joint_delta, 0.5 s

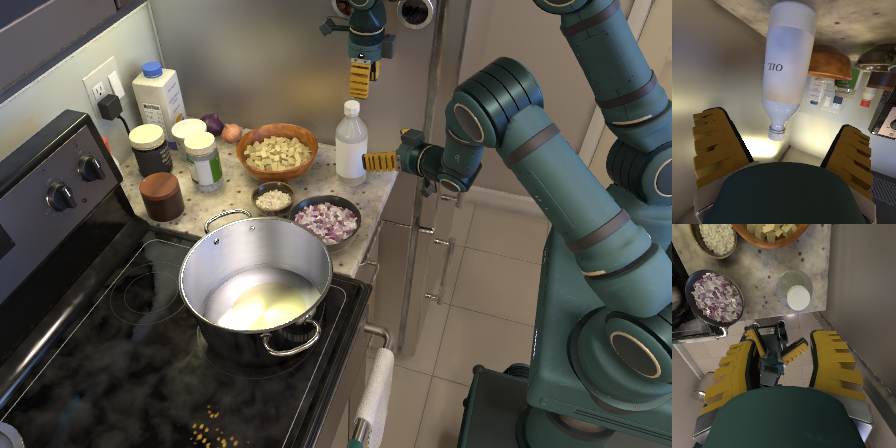R joints -27 35 -43 79 4 70 168, 602 -253 274, 0 0 -100, 3 -100 0, 54. L joints -36 62 8 109 24 -63 -30, 552 -237 137, 88 -41 -22, 42 91 1, 87. Torso joints 179. Camera 319 724 866, 24 -67 -70, -94 -33 -1

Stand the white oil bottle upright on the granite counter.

done
